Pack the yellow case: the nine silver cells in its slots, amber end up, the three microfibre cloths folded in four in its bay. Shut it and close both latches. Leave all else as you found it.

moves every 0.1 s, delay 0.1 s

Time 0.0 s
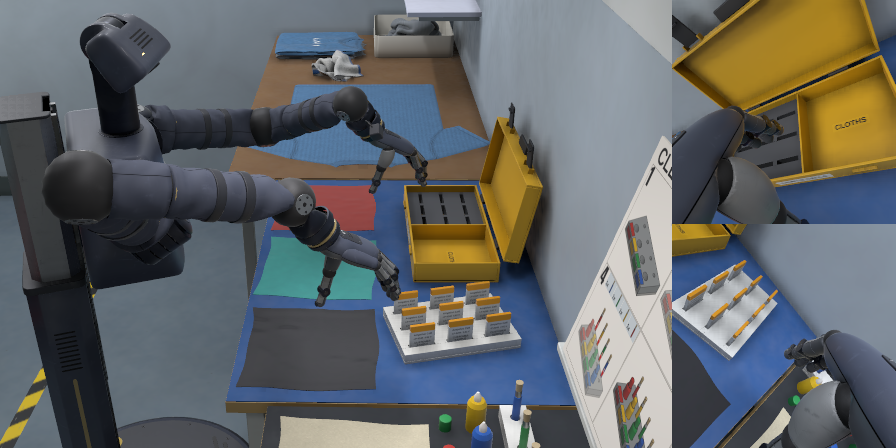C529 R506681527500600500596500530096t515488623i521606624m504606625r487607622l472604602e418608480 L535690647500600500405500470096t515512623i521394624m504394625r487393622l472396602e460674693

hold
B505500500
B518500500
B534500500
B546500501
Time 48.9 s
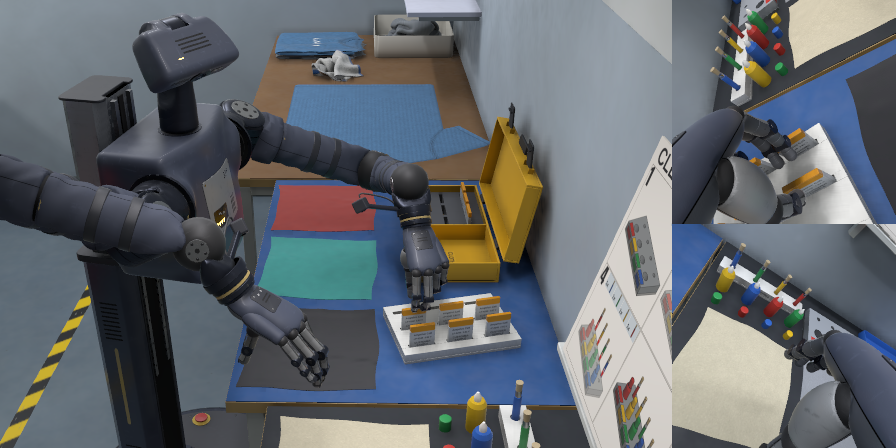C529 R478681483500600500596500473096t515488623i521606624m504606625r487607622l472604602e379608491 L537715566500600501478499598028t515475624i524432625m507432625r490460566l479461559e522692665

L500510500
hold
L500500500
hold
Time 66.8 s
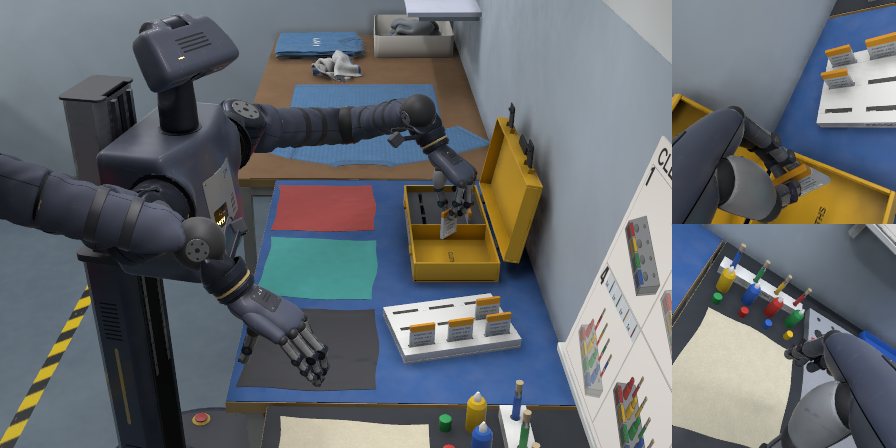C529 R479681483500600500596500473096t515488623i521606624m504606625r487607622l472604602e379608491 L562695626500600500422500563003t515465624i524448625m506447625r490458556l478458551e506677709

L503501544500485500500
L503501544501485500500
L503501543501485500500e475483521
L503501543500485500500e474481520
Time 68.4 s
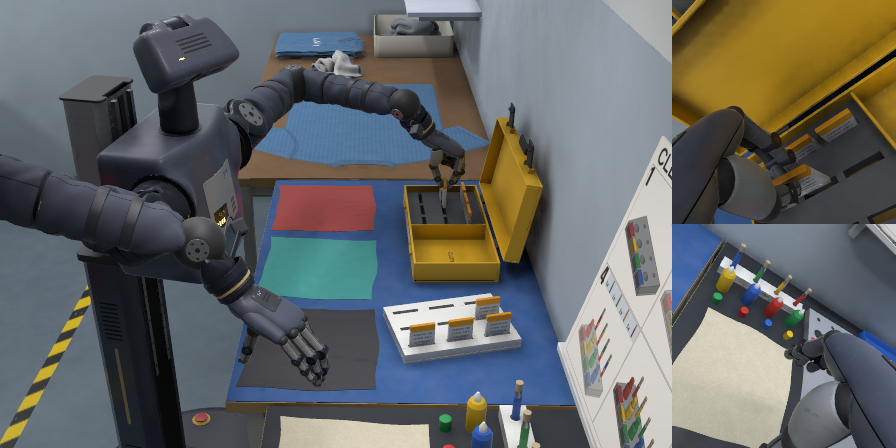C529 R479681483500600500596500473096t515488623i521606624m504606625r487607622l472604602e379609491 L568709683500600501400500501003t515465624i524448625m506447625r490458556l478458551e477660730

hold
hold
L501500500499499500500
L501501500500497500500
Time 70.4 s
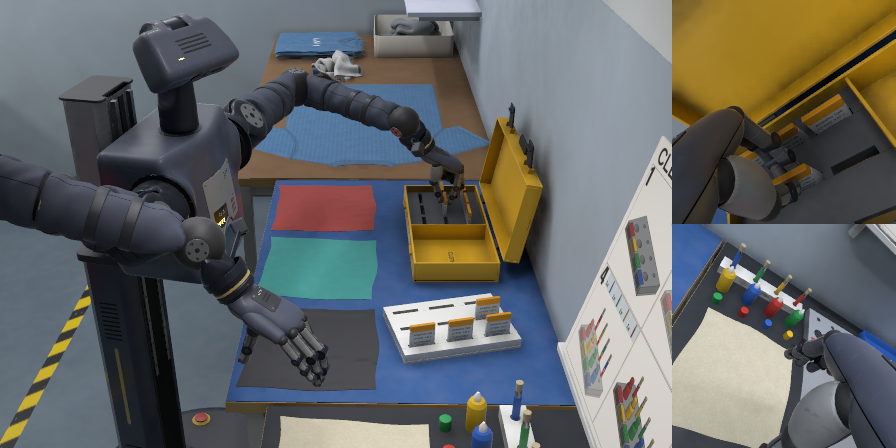C529 R478681483500600500596500473096t515488623i521606624m504606625r487607622l472604602e379609491 L569718683501600500400501497003t515465624i524448626m506447625r490457556l478458551e478662729

hold
Lt502491497i499505498m500504498
Lt501497499i500502499m500501499
Lt500501500i500499500m500499500
Lt500502500i500498500m500498500
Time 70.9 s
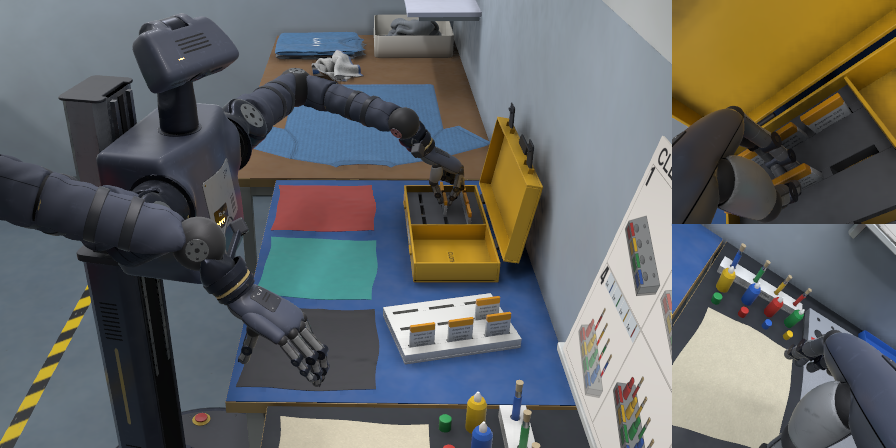C529 R478681483500600500596500473096t515488623i521606624m504606625r487607622l472604602e379609491 L568718683501600500400501497005t515466624i524447626m507445625r490457556l478458551e478662729

Lt500503500i500497500m500497500
Lt500504500i500496500m500496500
Lt500510500i500485500m500488500r500502504l501502502
Lt500507500i500487500m500489500r500501503l501503503
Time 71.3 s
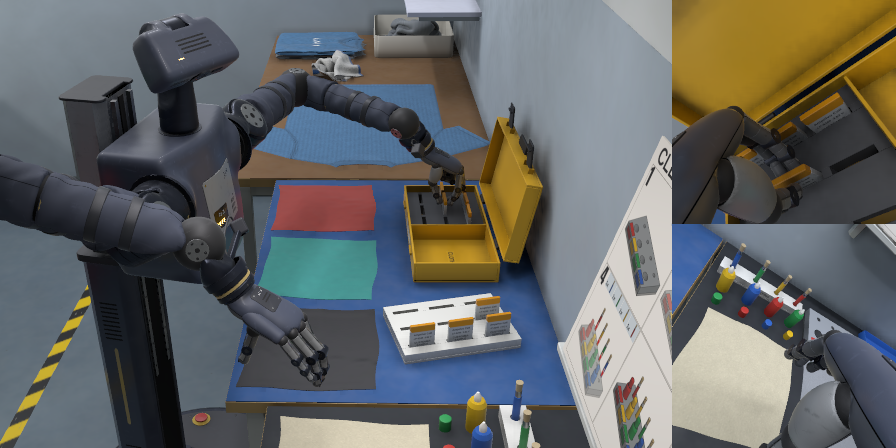C529 R478681483500600500596500473096t515488623i521606624m504606625r487607622l472604602e379609491 L568718683501600500400501497020t515473624i524438626m507437625r490458557l478459552e478662729

Lt500504501r500502507l501502506
Lr500501504l500501505
Lt500499500
Lr500500502l500500502
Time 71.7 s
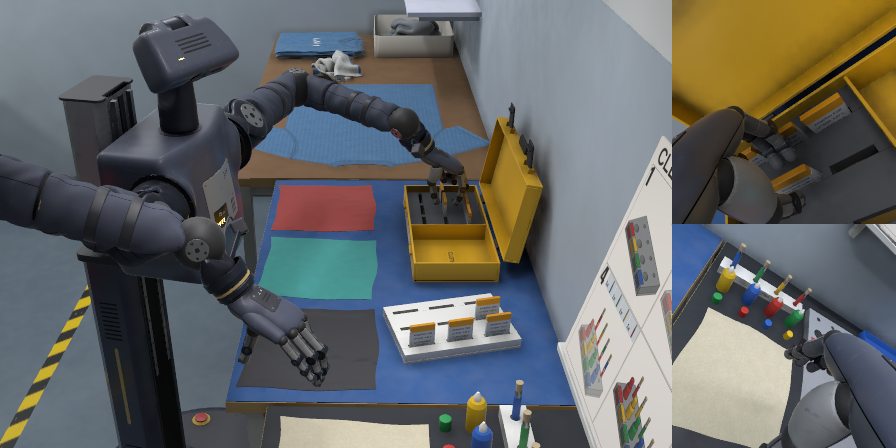C529 R478681483500600500596500473096t515488623i521606624m504606625r487607622l472604602e379609491 L568718683501600500400501497027t515474624i524432626m507432625r490460563l478461558e478662729

Ll500500502
Lr500500502
Lr500500502
L500499500r500500502
L499493500
L499485499
L500476499
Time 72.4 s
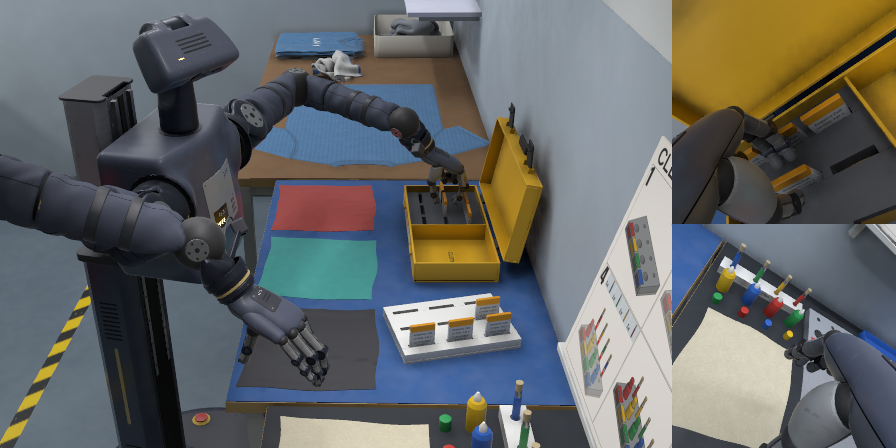C529 R479681483500600500596500473096t515488623i521606624m504606625r487607622l472604602e379609491 L568716683501600500400501497027t515474624i524432625m507432625r490460566l478461559e477661729

L501470496500501501500
L502472484500506501500
L503478471500511500500
L504488462500514500500
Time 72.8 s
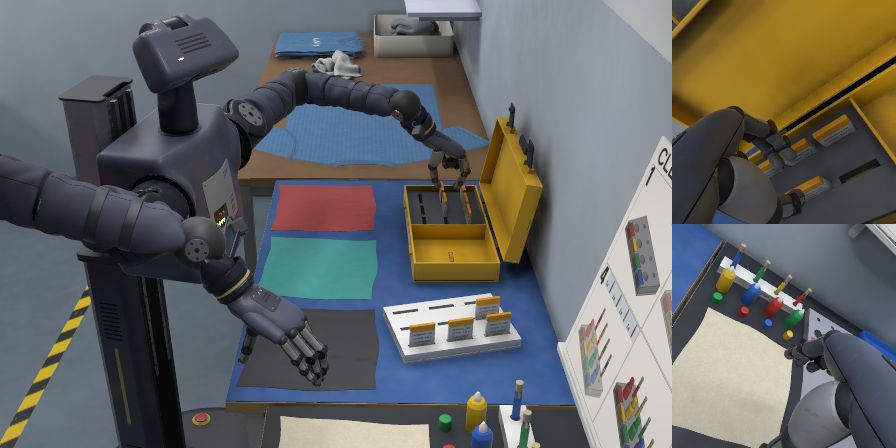C529 R478681483500600500596500473096t515488623i521606624m504606625r487607622l472604602e379609491 L569705678501600500400501503027t515474624i524432625m507432625r490460566l478461559e481663728

L504496459500515500500
L504499457500515500500
L504500457500516500500
L504500457500516500500
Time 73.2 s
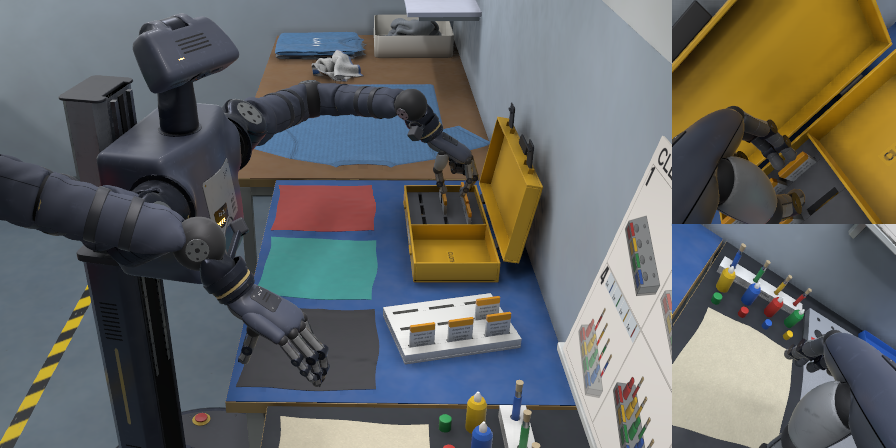C529 R478681483500600500596500473096t515488623i521606624m504606625r487607622l472604602e379608491 L570703658501600500404501528027t515474624i524432625m507432625r490460566l478461559e491671722

L504501457500516500500
L504500457500516500500e525511480
L503500457500515500500
L504500457500515500500
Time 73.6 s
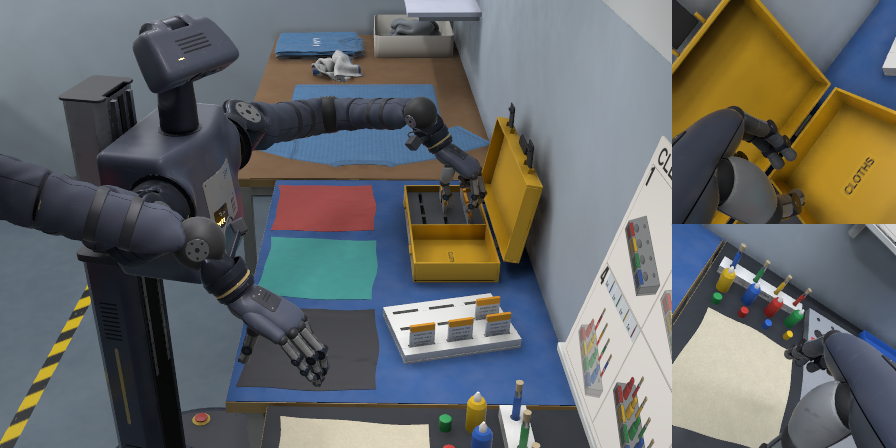C529 R479681483500600500596500473096t515488623i521606624m504606625r487607622l472604602e379608491 L571703642501600500412500547027t515474624i524432626m507432625r490460566l478461559e502676712

L504500457500516500500
L504500457499516500500
L504500457499515500500
L504500457500515500500
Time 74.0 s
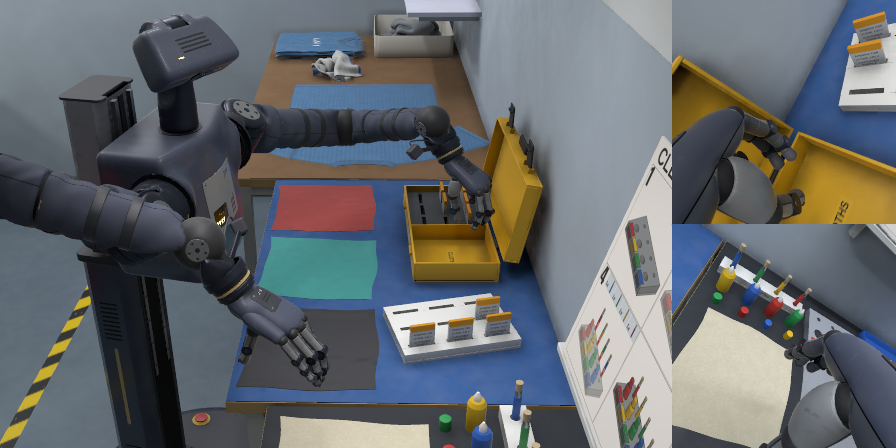C529 R478681483500600500596500473096t515488623i521606624m504606625r487607622l472604602e379608491 L571703623500600500425500566027t515474624i524432625m507432625r490460566l478461559e512681700

L504500457500516500500
L504500457500516500500
L504499457500515500500
L503500457500515500500
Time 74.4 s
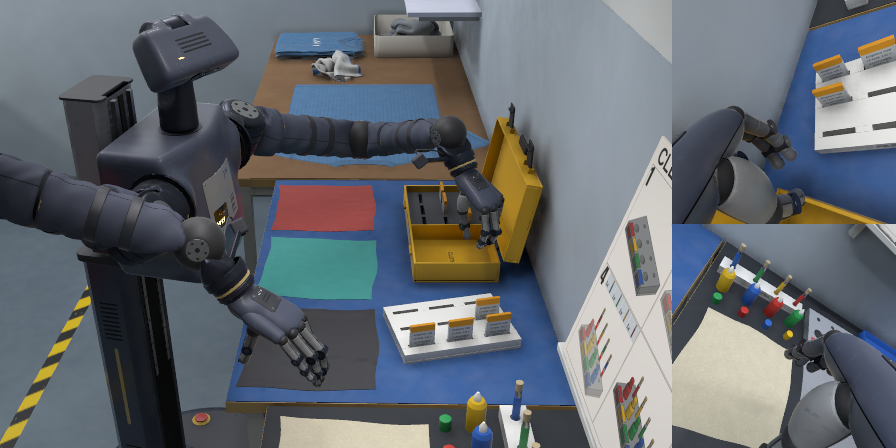C529 R478681483500600500596500473096t515488623i521606624m504606625r487607622l472604602e379608491 L572703604500600501443499582027t515474624i524432625m507432625r490460566l478461559e520682685

L503500457499516500500
L504500457499516499500
L504502458500515500500
L504509461500514500500e510496465
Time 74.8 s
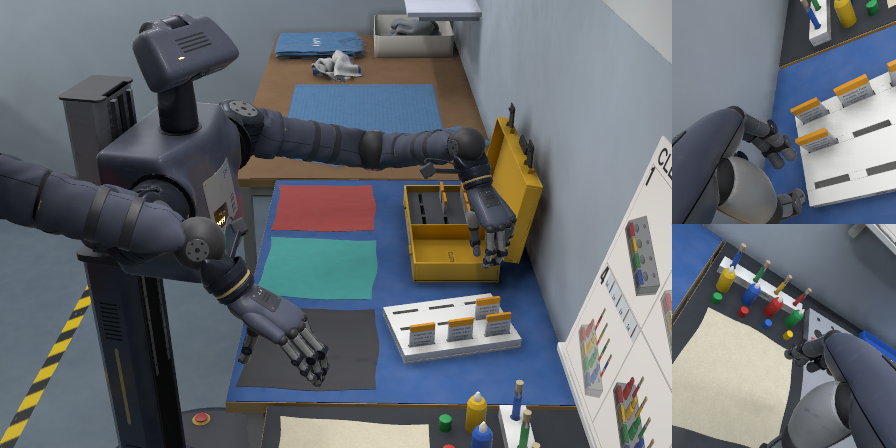C529 R478681483500600500596500473096t515488623i521606624m504606625r487607622l472604602e379608491 L573703585500600500464500593027t515474624i524432625m507432625r490460566l478461559e526682668

L503517466500512500500
L502525479499508499500
L500530492
L500527500
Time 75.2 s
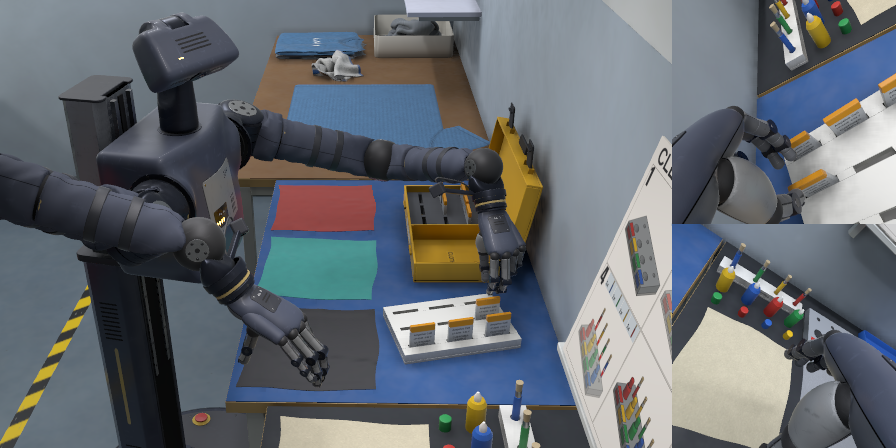C529 R478682483500600500596500473096t515488623i521606624m504606625r487607622l472604602e379608491 L574712573500600500478500598027t515474624i524432626m507432625r490460566l478461559e526684659

L500519501
L500510501
hold
hold
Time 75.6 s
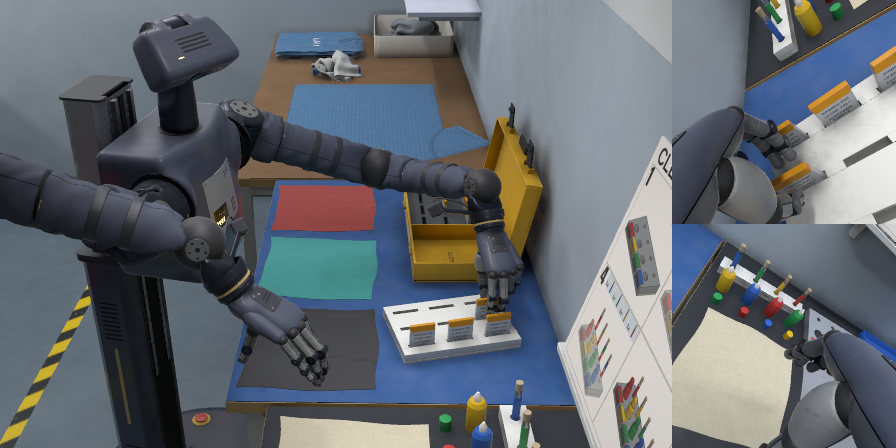C529 R478681483500600500596500473096t515488623i521606624m504606625r487607622l472604602e379608491 L574719573500600500478500598027t515474624i524432626m507432625r490460566l478461559e525687660

hold
hold
Lt500496500i500505500m500503500
Lm500504500
Lt500496500i500506500
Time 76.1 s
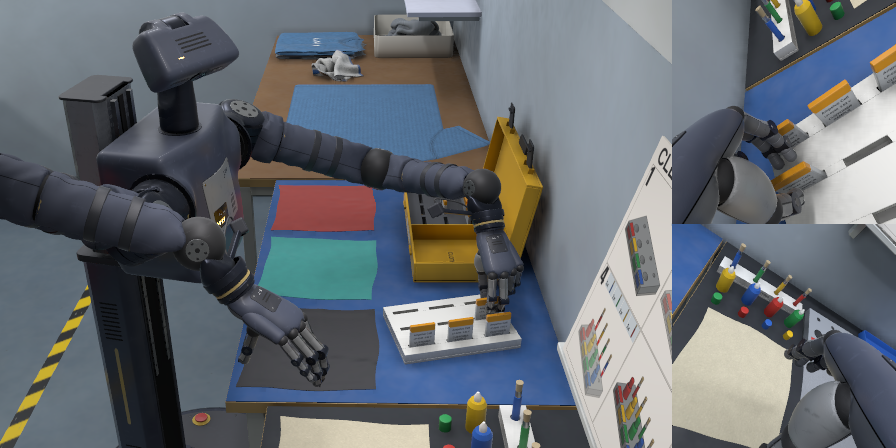C529 R478681483500600500596500473096t515488623i521606624m504606625r487607622l472604602e379608491 L574719573500600500478500598021t515471624i524436626m507435625r490460566l478461559e525687660

Lt500496500i500506500m500504500
Li500506500m500504500
Lt500497500i500506499m500504500
Lt500496500i500506499m500504500
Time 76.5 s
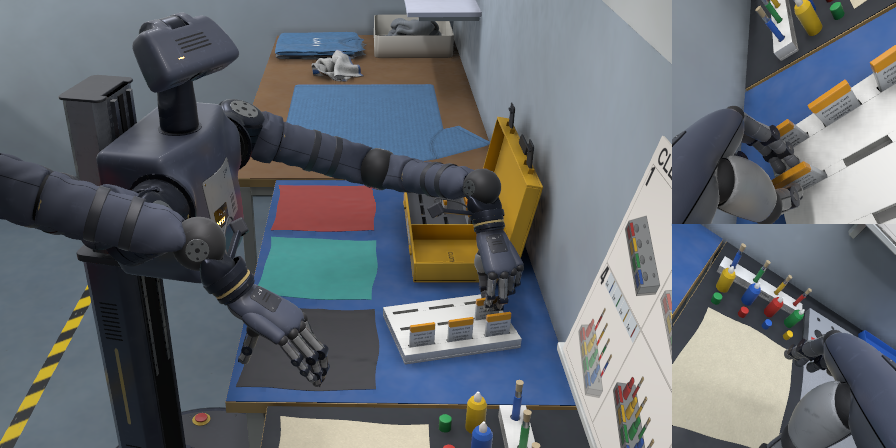C529 R478681483500600500596500473096t515488623i521606624m504606625r487607622l472604602e379608491 L574719573500600500478500598012t515468624i524442625m507439625r490460566l478461559e525687660

Lt500496500i500505500m500504500
Lt500496500i500504500m500504500
Lt500500501i499501500m500504500
Lt500501500i499499500m500505500
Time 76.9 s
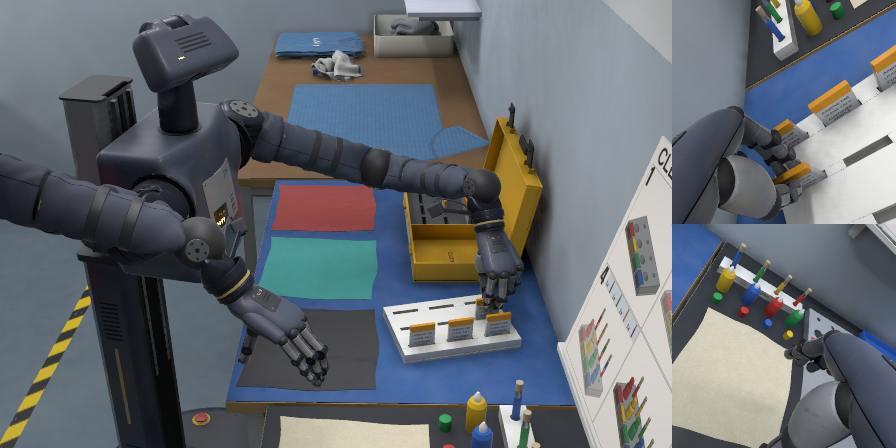C529 R478681483500600500596500473096t515488623i521606624m504606625r487607622l472604602e379608491 L574718573500600500478500598006t515465625i524446626m507444625r490460566l478461559e525687660

hold
Lt500496499i500501500m499500500
Lt501490498i500504499m499501499r500500499
Lt501486496i499506498m499503498r500500497l501499498
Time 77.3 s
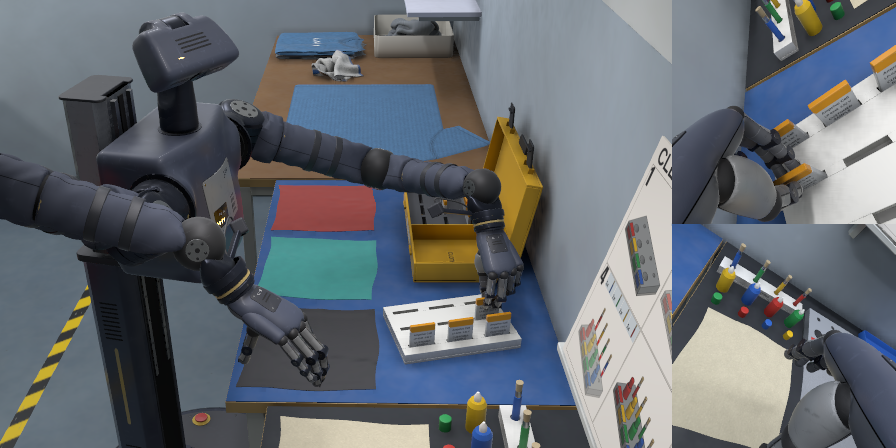C529 R478681483500600500596500473096t515488623i521606624m504606625r487607622l472604602e379608491 L574719573500600500478500598004t515464625i524446626m506445625r490460565l478461559e525687660

Lt501485495i498507497m500506497
Lt501487496r500500497l501499497
Li498507497m500507497r500500497
Ll500500498
Lr499500497l500500498
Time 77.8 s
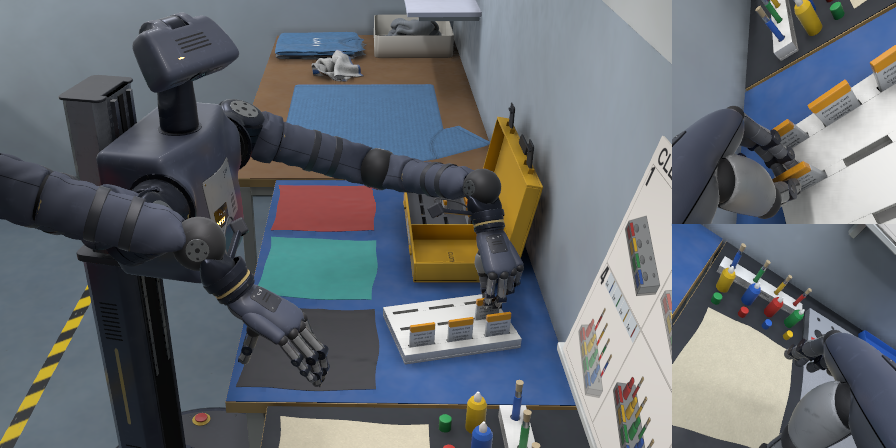C529 R478681483500600500596500473096t515488623i521606624m504606625r487607622l472604602e379608491 L574719573500600500478500598003t515463624i523446625m507446625r491460561l479460556e525687660

hold
L500499500r500499497l500499498
L500492500
L500484500
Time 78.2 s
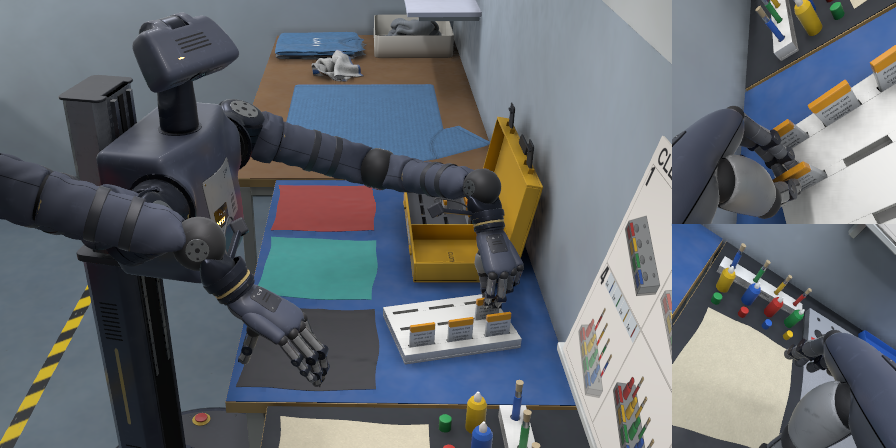C529 R479681483500600500596500473096t515488623i521606624m504606625r487607622l472604602e379608491 L574717574500600500478500598003t515463624i523446625m507446625r490459558l478459553e526686660

L500475500r500499498l500499498
L499469500
L500461501
L499459505501498501500r499499499l500500499
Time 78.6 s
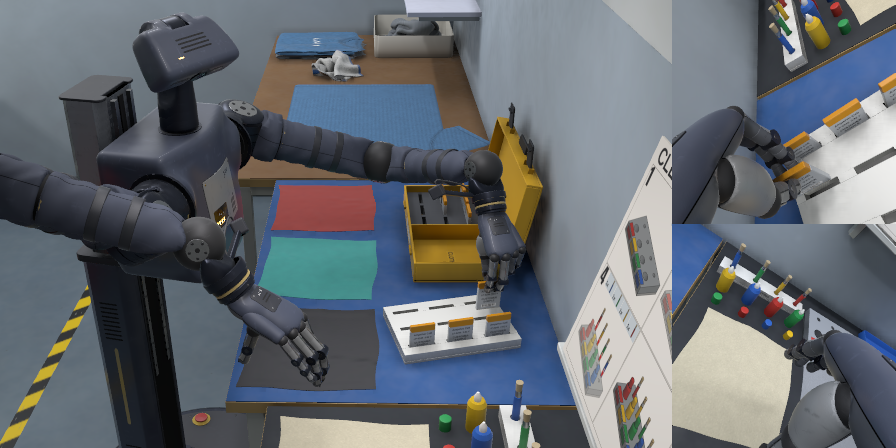C529 R479681483500600500596500473096t515488623i521606624m504606625r487607622l472604602e379608491 L574704574500600500478500598003t515463624i523446625m507446625r490458556l478458551e528681659

L498466517501493500500
L497477529500488500500
L496489537499485500500e493498536
L495497539500485500500e490500538
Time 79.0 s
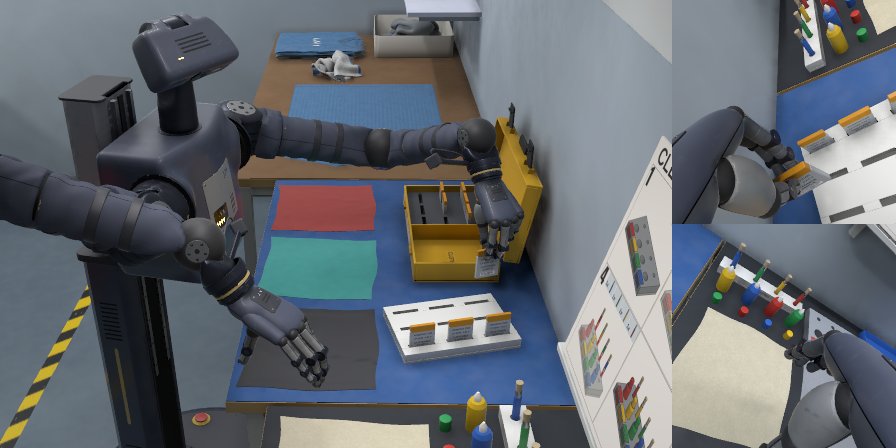C529 R478681483500600500596500473096t515488623i521606624m504606625r487607622l472604602e379608491 L573694584500600500463500593003t515463624i523446625m507446625r490457556l478458551e527677669

L495502539500484501500
L496502539500484501500
L496501539500484500500
L495501540500484500500
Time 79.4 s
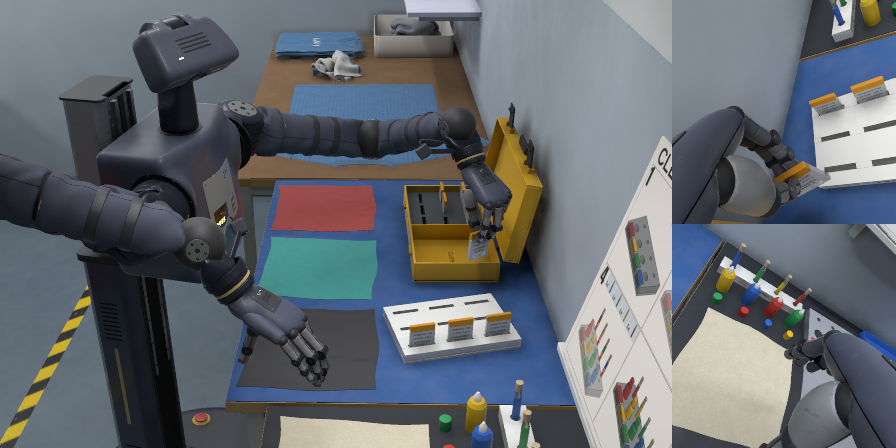C529 R479681483500600500596500473096t515488623i521606624m504606625r487607622l472604602e379608491 L572694601500600500442500581003t515463624i523446625m507446625r490457556l478458551e522678685

L495501540500484500500
L496501539501484501500
L496501538501484501500
L496501539500484500500
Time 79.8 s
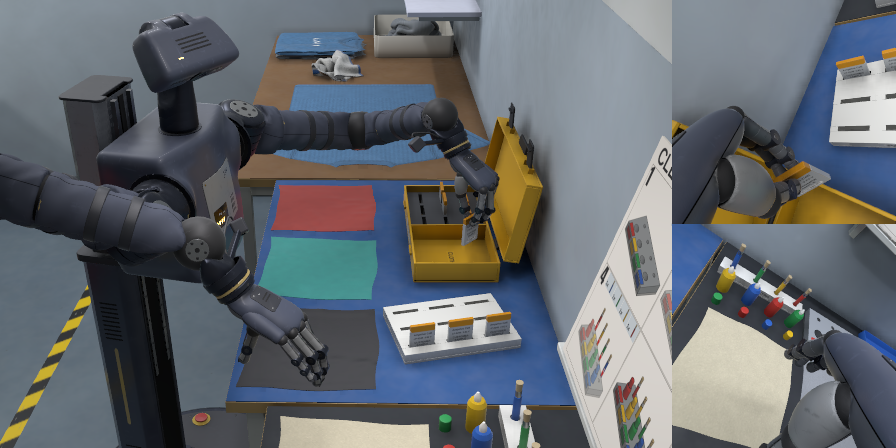C529 R478681483500600500596500473096t515488623i521606624m504606625r487607622l472604602e379608491 L571695618500600500424500565003t515463624i523446625m507446625r490457556l478458551e514678698

L496501539500484500500
L495501539500485500500
L495501539500485500500
L496501539500484500500i499506498m499507496r500499500
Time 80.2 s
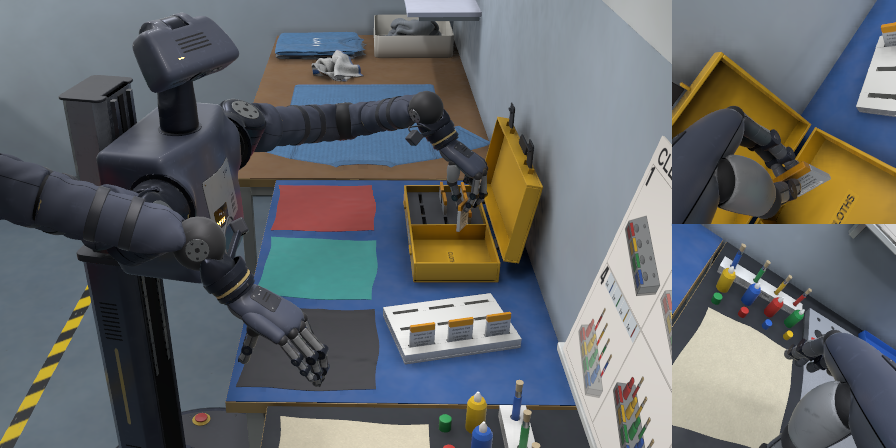C529 R479681483500600500596500473096t515488623i521606624m504606625r487607622l472604602e379608491 L569695638501600499410501543003t515463624i523446625m507446625r490457556l478458551e505676709

L496500539500484500500e477488522
L495501539501484500500
L495501539501484501500
L496502539500484501500
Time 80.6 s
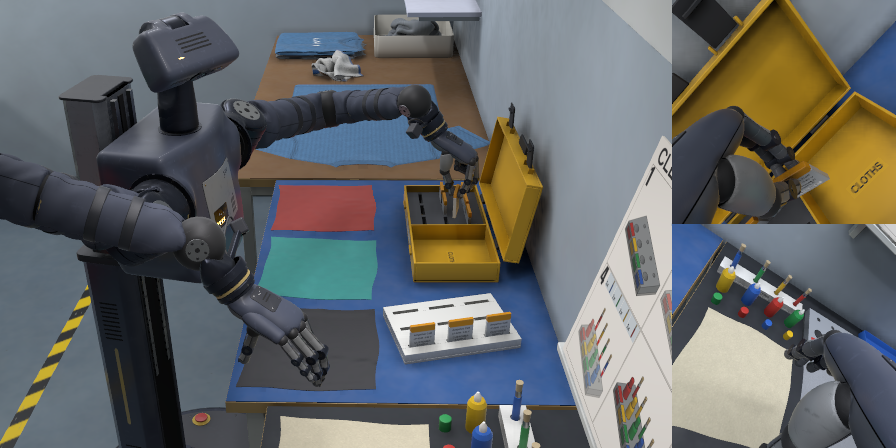C529 R478681483500600500596500473096t515488623i521606624m504606625r487607622l472604602e379608491 L568696653500600500403500523003t515463624i523446625m506446625r490457556l478458551e496671719

L496505539500484500500
L496510536500485500500
L497519525500490500500
L499527512501495500500
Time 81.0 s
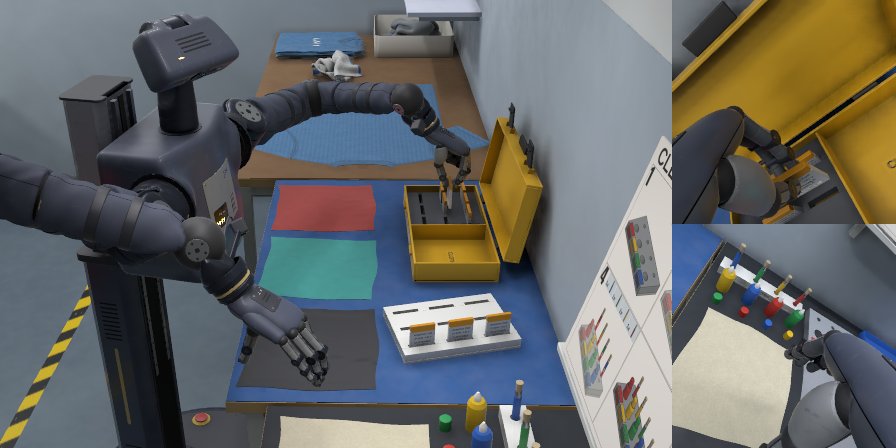C529 R478681483500600500596500473096t515488623i521606624m504606625r487607622l472604602e379608491 L567701667500600499400500502003t515463624i523446625m506446625r490457556l478458551e487667725

L500526504
L500520500
L499510500
L499503500
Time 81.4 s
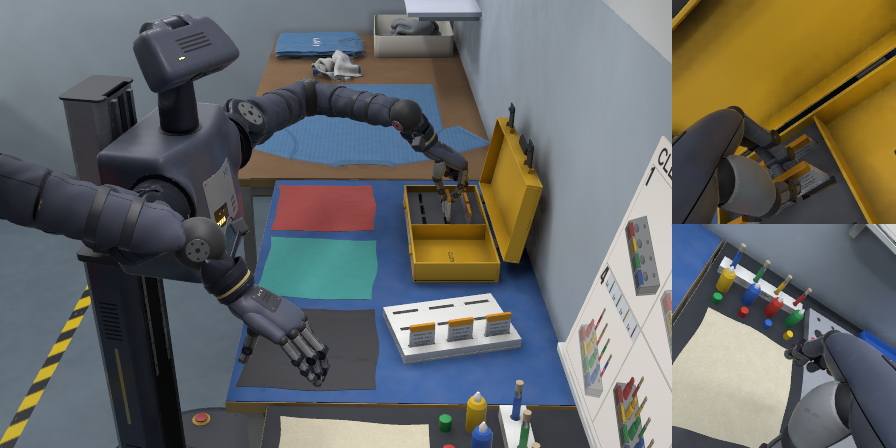C529 R479681483500600500596500473096t515488623i521606624m504606625r487607622l472604602e379608491 L567709668500600500400500501003t515463624i523446625m506446625r490457556l478458551e485667725

hold
hold
hold
L501502500499502501500
L501504499499503501500
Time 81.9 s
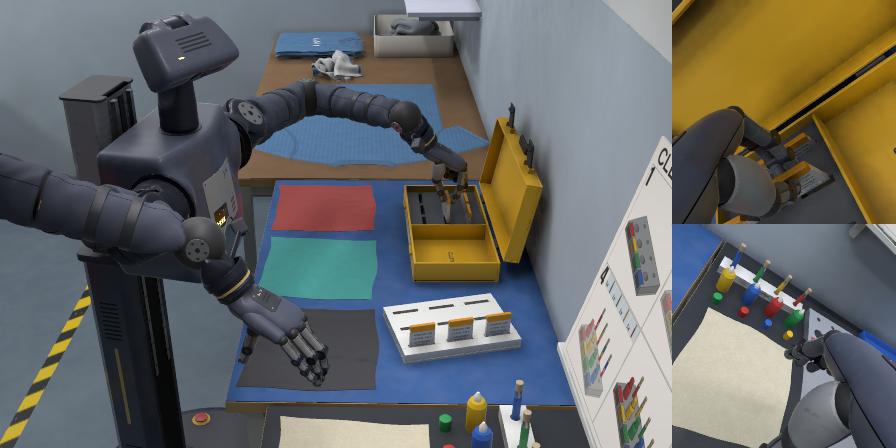C529 R478681483500600500596500473096t515488623i521606624m504606625r487607622l472604602e379608491 L568710668500600500400500503003t515463624i523446625m506446625r490457556l478458551e485667726

L500505499499502501500
L500505500
L500505500
L500505500
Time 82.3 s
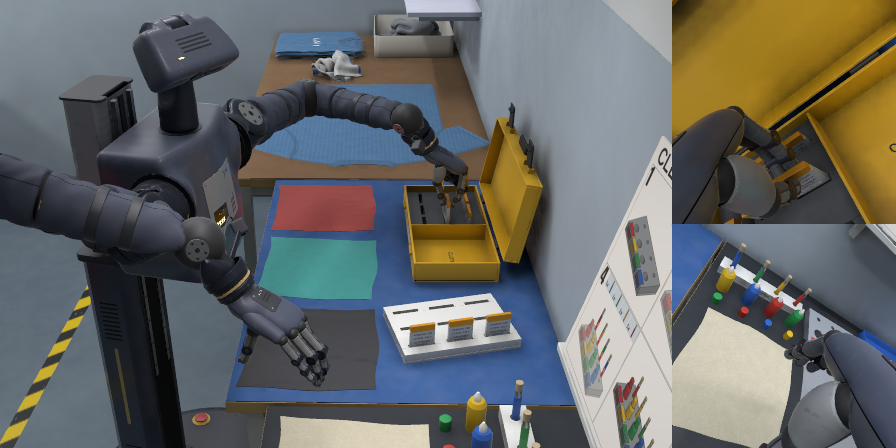C529 R478681483500600500596500473096t515488623i521606624m504606625r487607622l472604602e379608491 L568712668499600499400499504003t515463624i523446625m506446625r490457556l478458551e485668726

L499505500
L500505500
L500505500
L500505500
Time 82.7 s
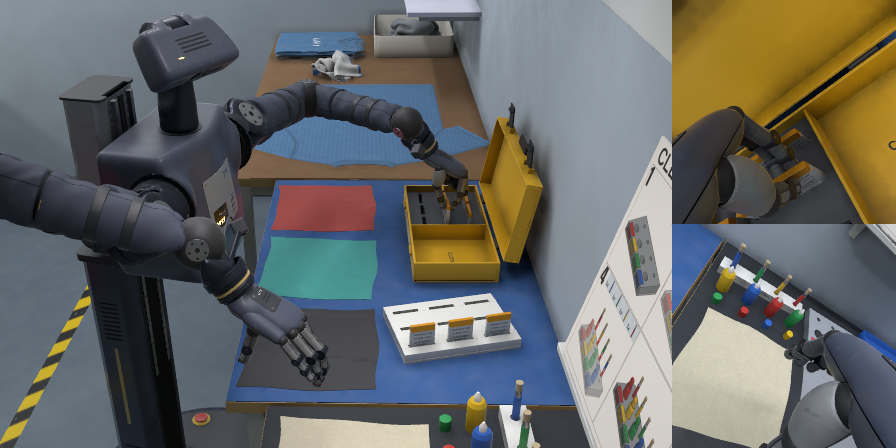C529 R478681483500600500596500473096t515488623i521606624m504606625r487607622l472604602e379608491 L567715668499600499400499504003t515463624i523446625m506446625r490457556l478458551e485668726

L500505500
L500505500
L500505500
L500505500
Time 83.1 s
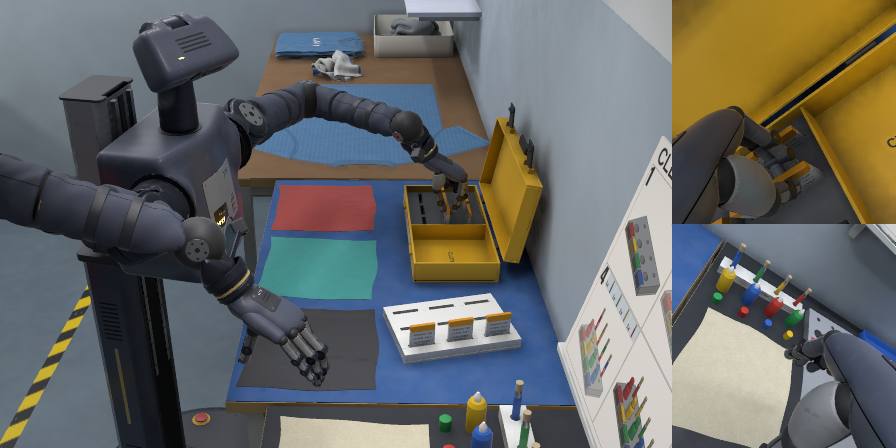C529 R478681483500600500596500473096t515488623i521606624m504606625r487607622l472604602e379608491 L567717668499600499400499504003t515463624i523446625m506446625r490457556l478458551e485668726

L500505500
L500505500
hold
hold
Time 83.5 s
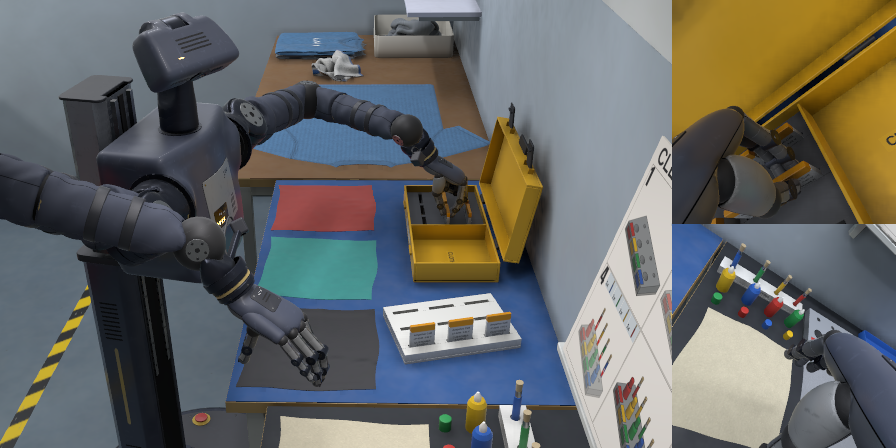C529 R478681483500600500596500473096t515488623i521606624m504606625r487607622l472604602e379608491 L568718668499600499400499504002t515464624i523446625m506446625r490457556l478458551e485669725

Lt500491497i499505498m499505498
Lt500497499i500502499m500502499
Lt500501500i500499500m500499500
Lt500502500i500497500m500498500
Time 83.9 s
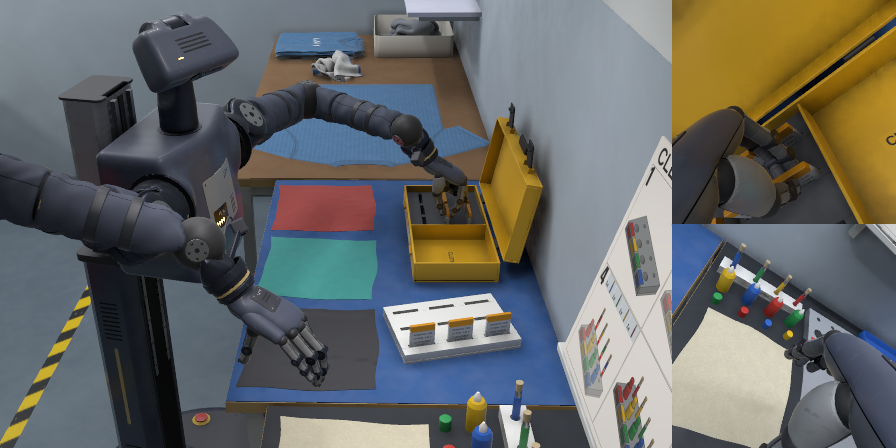C529 R478681483500600500596500473096t515488623i521606624m504606625r487607622l472604602e379608491 L567718668499600499400499504004t515465625i524446625m506446625r490457556l478458551e485669725

L500501500t500503500i500496500m500496500
Lt500504500i500495500m500496500
Lt500510500i500488500m500488500r500502503l501502504
Lt500508500r500501503l500501503
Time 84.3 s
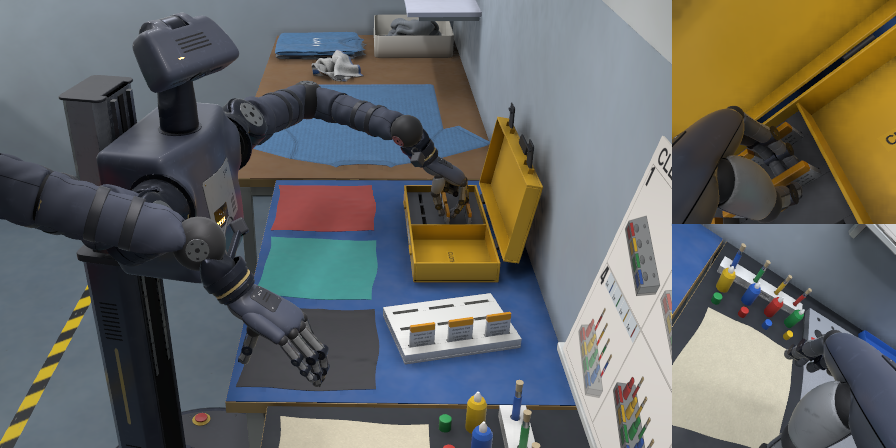C529 R478681483500600500596500473096t515488623i521606624m504606625r487607622l472604602e379608491 L567719668499600499400499504015t515470625i524439625m506440625r490457556l478459552e485669725

Lr500502506l501502506
Lr500501503l500500503
Lt501500500r500500502l500500503
Lr500500502l500500502
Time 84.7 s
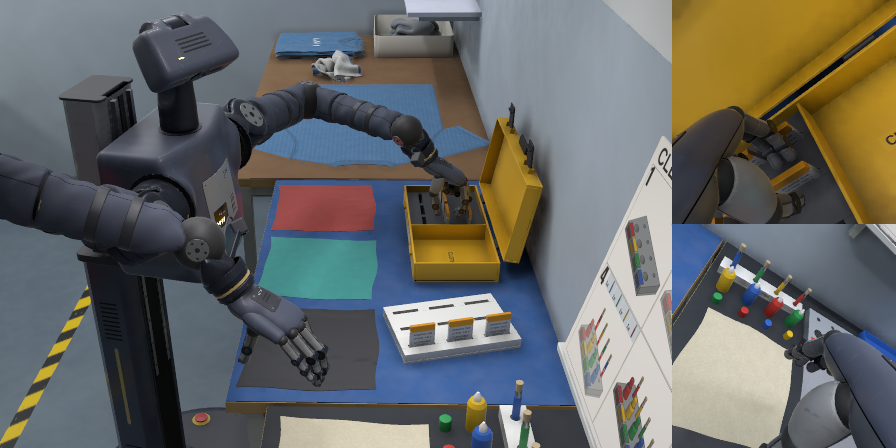C529 R478681483500600500596500473096t515488623i521606624m504606625r487607622l472604602e379608491 L567718668499600499400499504028t515475625i523432625m506432625r490459563l478460558e485669725

hold
Lr500500502
Lr500500502l501500501
Lr500500502
hold
L500499500r500501501l500501501
L500492500r500501501
L500484500
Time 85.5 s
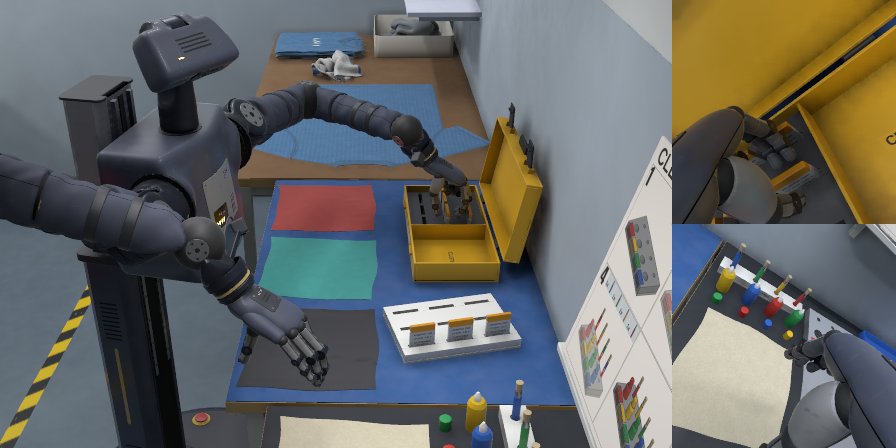C529 R479681483500600500596500473096t515488623i521606624m504606625r487607622l472604602e379608491 L568717668499600499400499504028t515475625i523432625m506432625r490460566l478461560e485669725

L499475498500501500500
L498470495500502500500
L496472482500506500500
L494479468500510500500
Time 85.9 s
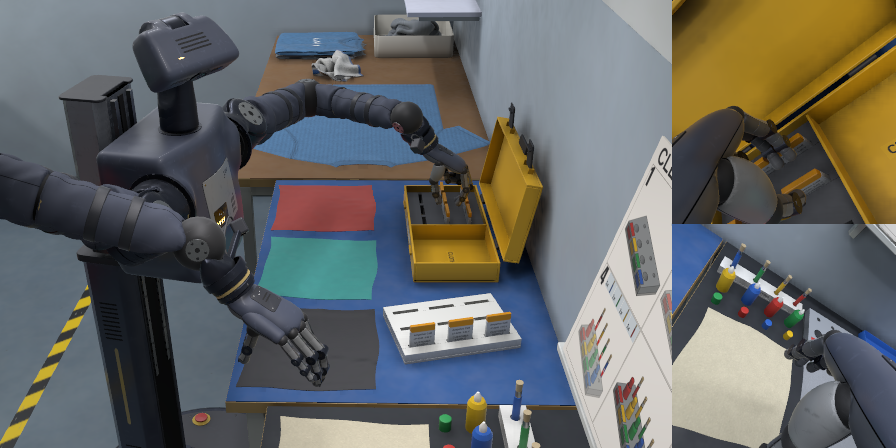C529 R478681483500600500596500473096t515488623i521606624m504606625r487607622l472604602e379608491 L567707666499600499400499506028t515475625i523432625m506432625r490460566l478461560e486668725

L492489459500513500500e519507489
L491496456500515500500
L491500455500515500500
L491501455500515500500
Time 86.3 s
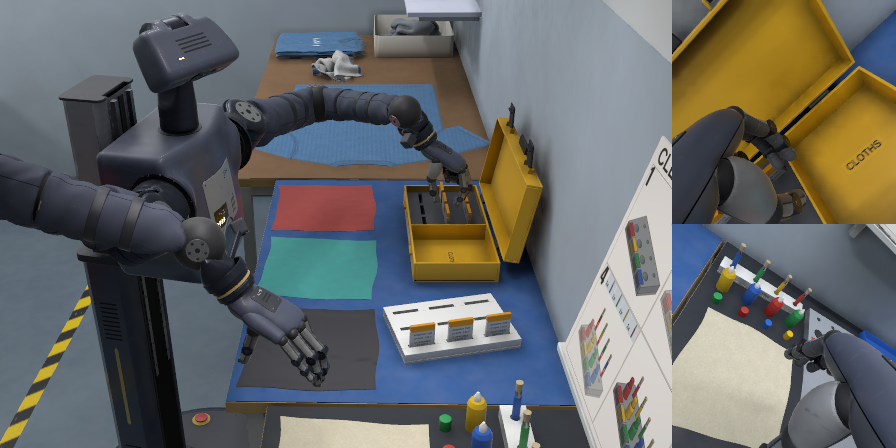C529 R478681483500600500596500473096t515488623i521606624m504606625r487607622l472604602e379608491 L563703649499600499403499526028t515475625i523432625m506432625r490460566l478461560e495672719

L491500454500515500500
L491500454500515500500
L491500454500515500500
L491500455499514500500
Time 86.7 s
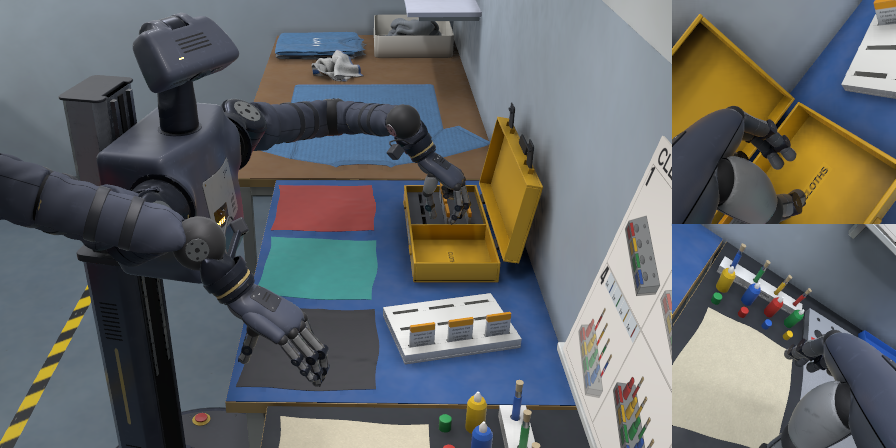C529 R479681483500600500596500473096t515488623i521606624m504606625r487607622l472604602e379608491 L558703629499600500412499547028t515475625i523432625m506432625r490460566l478461560e505678709

L491500455499514500500
L491500455500515500500
L491500455500515500500
L491500455500515500500
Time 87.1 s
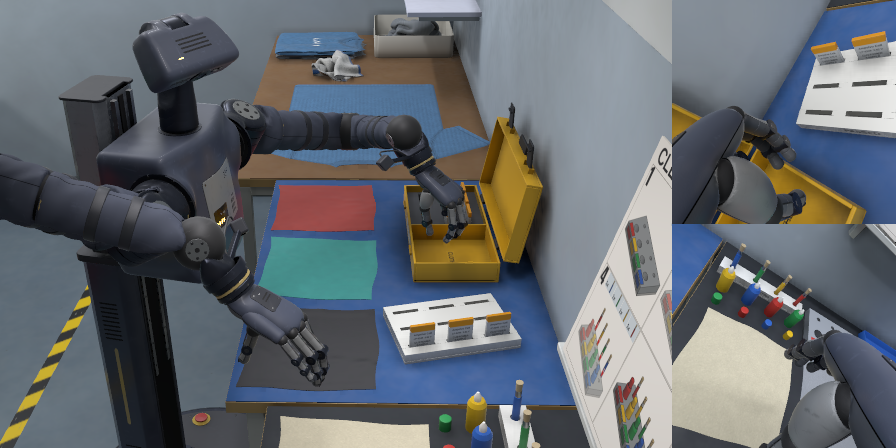C529 R478681483500600500596500473096t515488623i521606624m504606625r487607622l472604602e379608491 L553703610499600500424499565028t515475625i523432625m506432625r490460566l478461560e514682696

L491500455499515500500
L491500455499515500500e518502467
L491500455500514500500e517500467
L491500455500514499500
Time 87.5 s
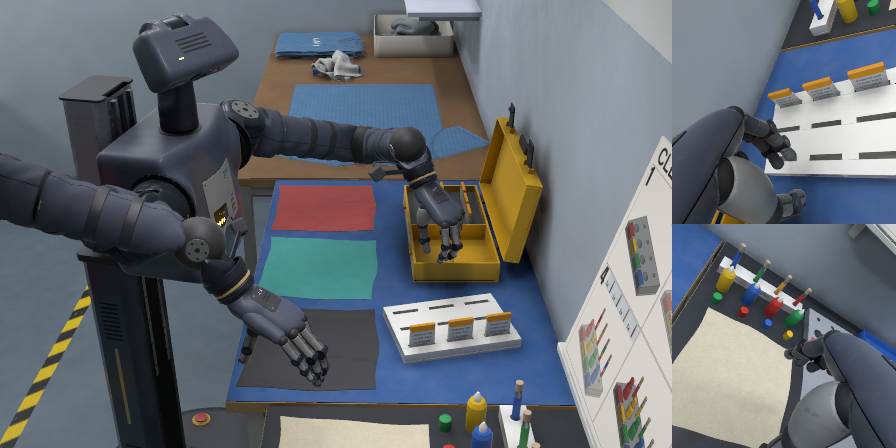C529 R478681483500600500596500473096t515488623i521606624m504606625r487607622l472604602e379608491 L549703590499600500440499580028t515475625i523432625m506432625r490460566l478461560e521683682

L490500455499515499500
L490499455499515500500
L491499455500514500500
L491501456500514500500
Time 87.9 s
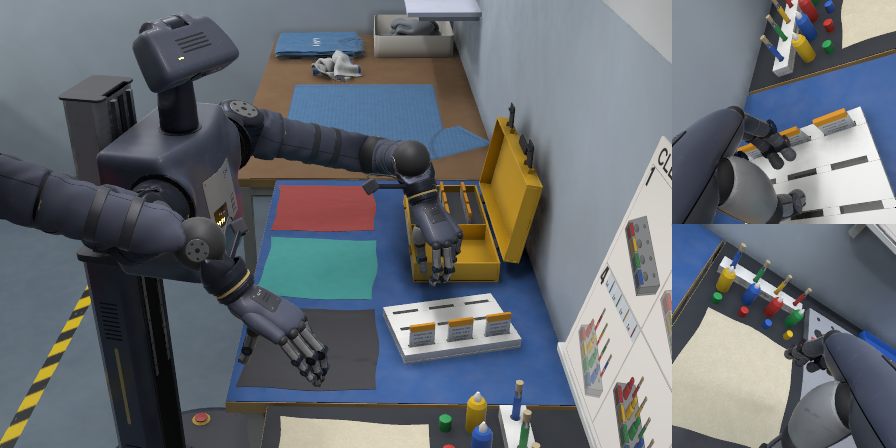C529 R478681483500600500596500473096t515488623i521606624m504606625r487607622l472604602e379608491 L544703571499600500459499591028t515475625i523432625m506432625r490460566l478461560e526684665

L491508458499514499500
L493516463499512499500
L496525477499508500500
L498530491
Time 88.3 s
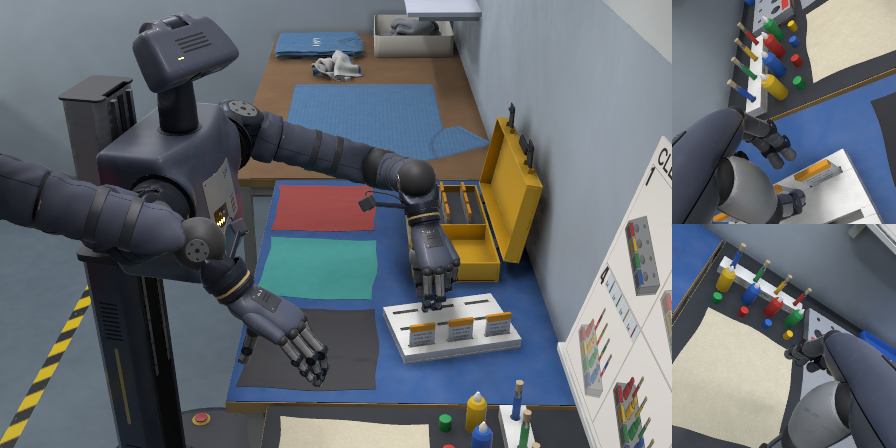C529 R478681483500600500596500473096t515488623i521606624m504606625r487607622l472604602e379608491 L540708554500600500477500597028t515475625i523432625m506432625r490460566l478461560e526686652

L499528499
L500521501
L500511500
hold
